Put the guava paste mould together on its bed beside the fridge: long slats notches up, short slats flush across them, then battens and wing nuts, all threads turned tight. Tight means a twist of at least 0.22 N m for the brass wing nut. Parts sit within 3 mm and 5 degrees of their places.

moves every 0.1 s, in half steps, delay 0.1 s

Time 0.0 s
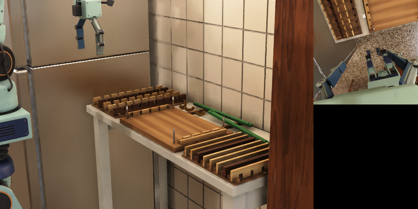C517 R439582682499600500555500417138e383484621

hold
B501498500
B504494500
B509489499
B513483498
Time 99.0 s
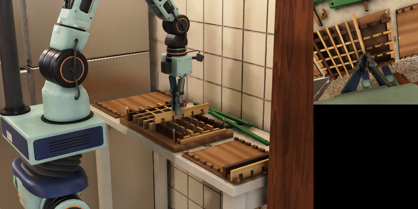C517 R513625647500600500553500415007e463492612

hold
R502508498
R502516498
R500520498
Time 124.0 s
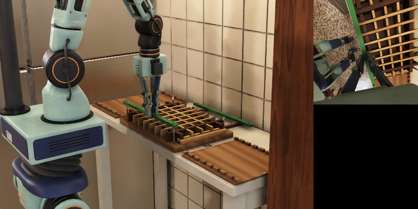C517 R492624643499600500584501554014e455486601

hold
R502508502
R502514502500500498500
R502514502
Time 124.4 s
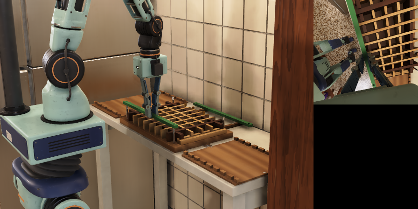C517 R492626643499600500584500554014e456487601

R500512500
R500514500
R500518500
R500518500
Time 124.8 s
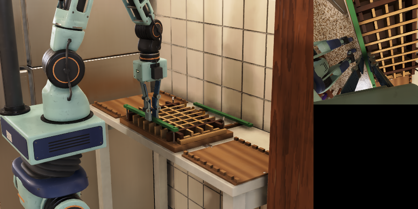C517 R492629643500600500584500553014e459488603

R500518500
R500512500
hold
hold
R500504500500500500511
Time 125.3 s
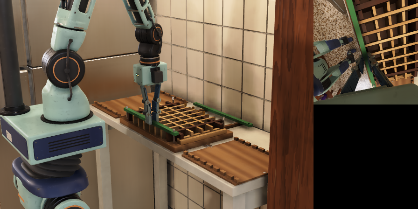C517 R492631643500600500584500554014e461489604

hold
hold
hold
R503492503
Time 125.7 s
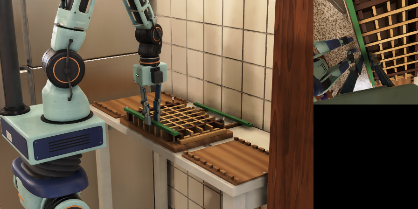C517 R492631643500600500584500554024e461489604

R511472507
R532460520502500498500
R563464539
R585478552500500498500
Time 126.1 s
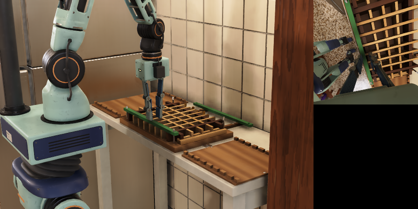C517 R499625648501600502584499554025e460488603

R593492558501500496500
R591498560503500495500
R591500560505500495500
R592500558503500495500
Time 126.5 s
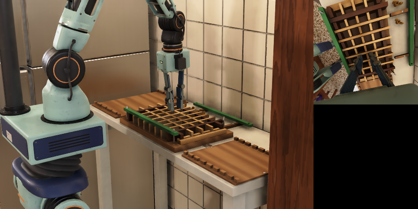C517 R519624660503600503584496554025e474495609

R592500558503500495500
R592498558503500495500
R593498558503500495500
R592506558505500495500
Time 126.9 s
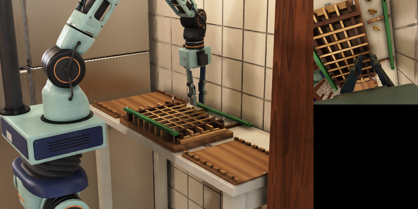C517 R537623671505600504584494554025e486505616

R588520557505500495500
R575534548503500495500
R554544535
R531538519
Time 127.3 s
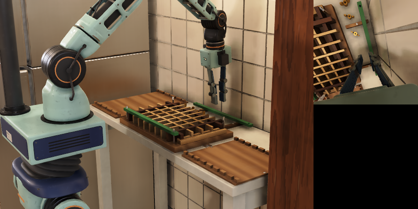C517 R554629682507600505584491554025e496518623

R511518507503500497500
hold
R498498500
hold
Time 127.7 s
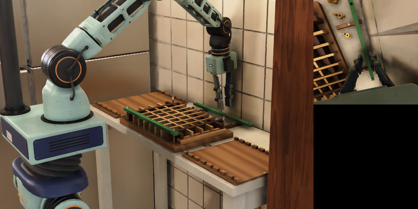C517 R557632684509599506584489554025e497520624

R502508502
R502518502
R501528504500502498500
R501532504
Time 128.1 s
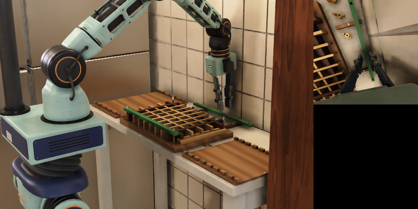C517 R557635684509599507584489553025e498521625

R500530502
R502524500
R500514500
R500506502
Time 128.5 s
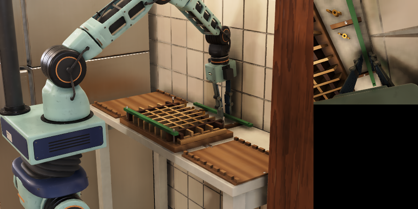C517 R557641684510599507584488553025e499524626

hold
hold
hold
R500500500500500500475
hold
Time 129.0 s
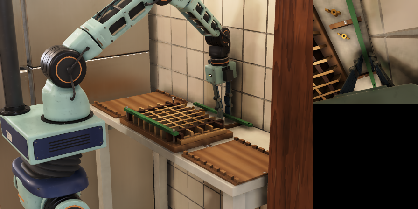C517 R557641685510599507584488553025e499524626

hold
hold
hold
hold
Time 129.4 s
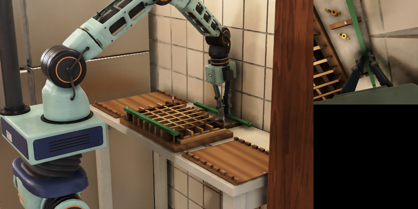C517 R557641685510599507584488553014e499524626

R500490500
R497472497
R493448494
R489430493
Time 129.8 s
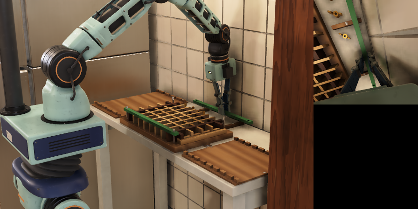C517 R556633684510599507584488553014e497520625

R473428484498498502500
R448440466
R427462453497500503500
R414484444497500505500
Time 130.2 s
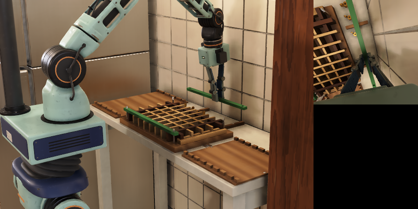C517 R546623678509599506584489553014e488508618

R423504450
R447518463
R471518481499500504500
R489510493
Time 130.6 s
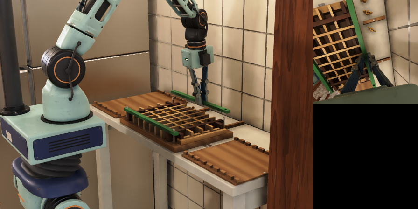C517 R534625669507600505584491554014e482502614

hold
hold
R500506502497500505500
R497510503494500507500
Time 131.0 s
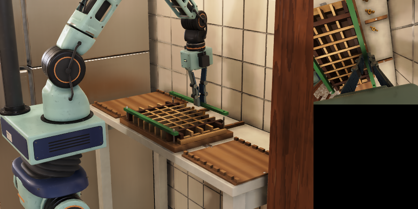C517 R534625669505600504584494554014e483502614

R499512504497500505500
R500512502
R502514500
R500518500
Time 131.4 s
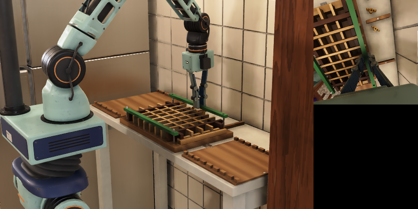C517 R534628670503600503584496554014e485505616

R500520500
R500518500
R500512500
hold
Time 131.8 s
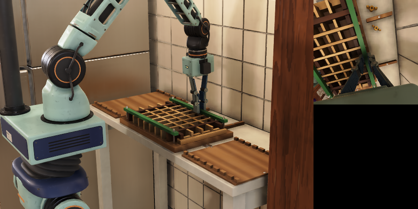C517 R534632670503600503584496554014e487506617

hold
R500502500500500500511
hold
hold
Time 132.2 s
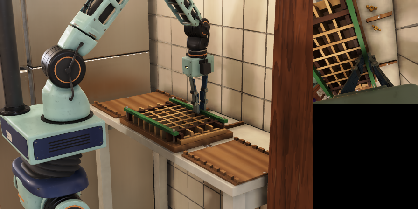C517 R534632670503600503584496554024e487506617

hold
R498494500
R500480500
R501468506500494500500
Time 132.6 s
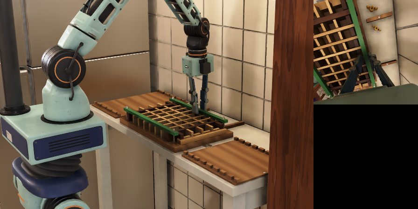C517 R534629670503600502584496554025e486505616

R502464519498482500500
R503468531498472502500
R504472538498468502500
R506480538500466502500
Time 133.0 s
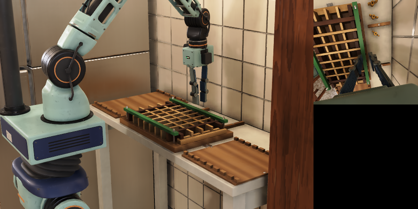C517 R534623676502600502573498568025e486505617

R504488538500466502500
R504496536500466502500
R504500536498466500500
R505504534498466500500
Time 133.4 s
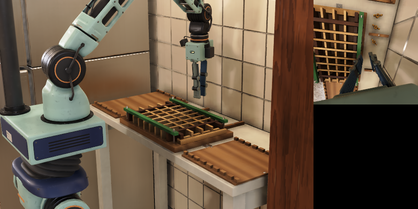C517 R535621684500600501553499585025e490510620

R502510535500466500500
R504526538500466502500
R505546540500466502500
R504554538500470500500
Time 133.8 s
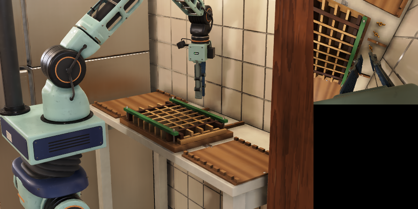C517 R536627692499600500530500596025e495518625

R501550531500474500500
R502532519500482500500
R503514507
hold
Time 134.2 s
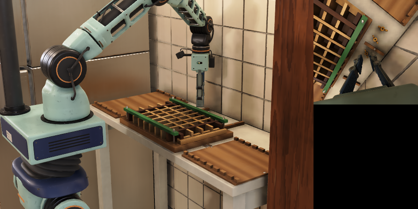C517 R536634697498600499516501599025e498524629

hold
hold
R500512500500500498485
R500524502
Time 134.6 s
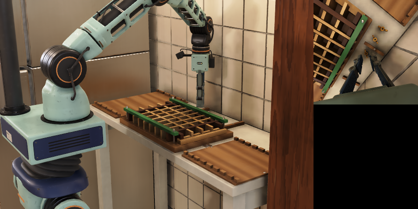C517 R536635696499600500516501599025e498524629

R498530502
R500528502500502500500
R498524502
R500518502
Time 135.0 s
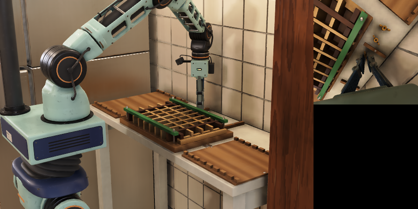C517 R536641697499600500517501599010e499527631

R500510500
hold
hold
R500504498498500500495
R500504498498500500495
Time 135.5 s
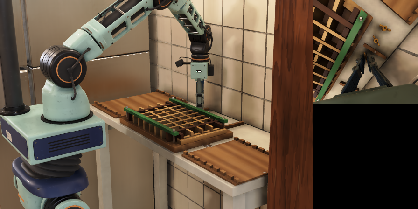C517 R536642697499600500517500599010e499527631

R500504498500500500495
R502502498500500500494
hold
hold
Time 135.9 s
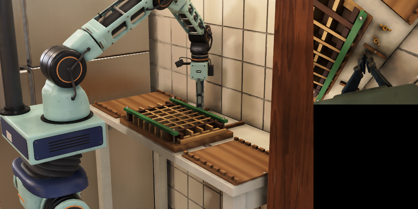C517 R536642697500600499517501599003e499527631

hold
R500498498
R500490498
R500478500
R501462496
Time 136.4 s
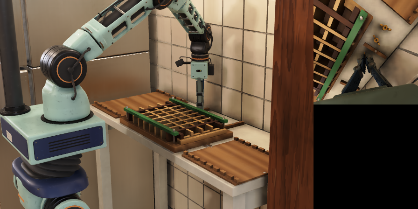C517 R536640697500600499517501599003e498526631

R503442486
R506426475
R508416465
R516428448500502502500
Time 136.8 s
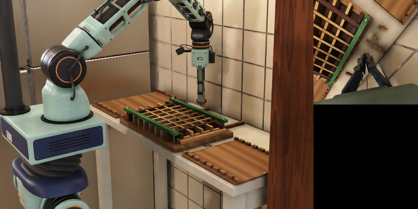C517 R538623690500600500517500599003e495517624

R523454425500504502500
R526480412500504502500
R528494406498504502500
R528498404498504500500
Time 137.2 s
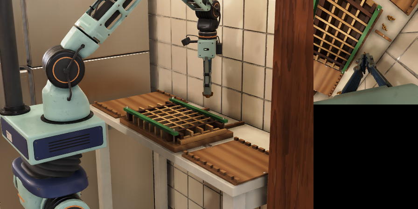C517 R543618674499600499520501598003e493510612

R528500404498504500500
R528502404500504502500
R530508404500504502500
R526514414498504500500
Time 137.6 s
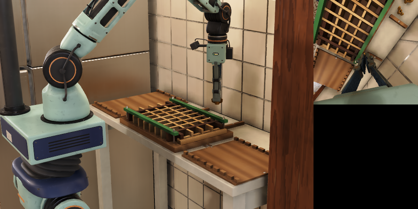C517 R549619653499600500523501597003e492506601

R520520431498504500500
R512518458
R504510480
R501502496
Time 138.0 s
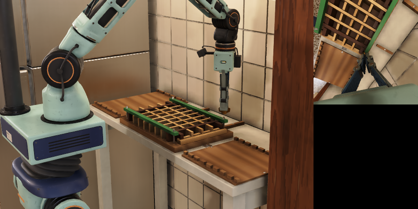C517 R551622643499600499524501597003e493506597

hold
hold
R500506500
R498512502
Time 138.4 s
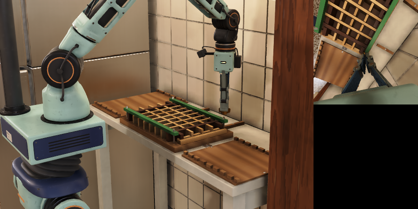C517 R551623643499600499525501597003e493506597

R498512502
R498508502
R498506500502500500500
R500508500
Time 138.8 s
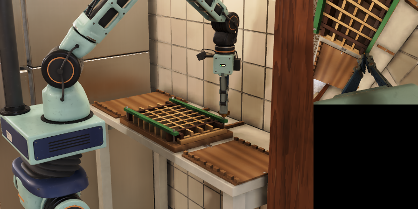C517 R551625643499600500525501597003e494507597

R500508500
R500506500
R500504500
hold
hold
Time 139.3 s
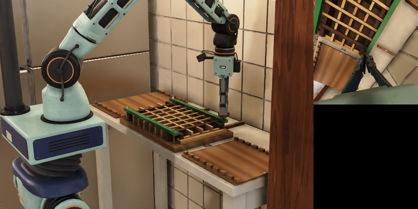C517 R551626643499600500525501597003e494507597

R500504500500546500500
R500504500500590500500
R500504500498606500500
R500504500498610500500
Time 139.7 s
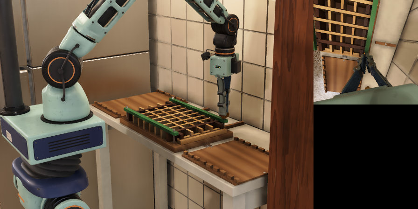C517 R551626643499600500576501565003e492506601

R500504500500610500500
R498504500500610500500
R498504500498610502500
R498504500500610502500
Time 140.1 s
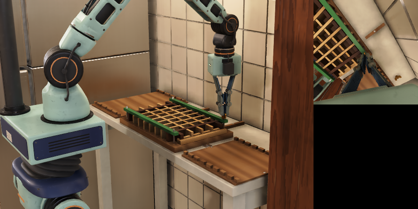C517 R551626643500600500600500498003e489505607

R498504500500608502500
R496504499498610502500
R496504499500608500500
R496504501500610502500
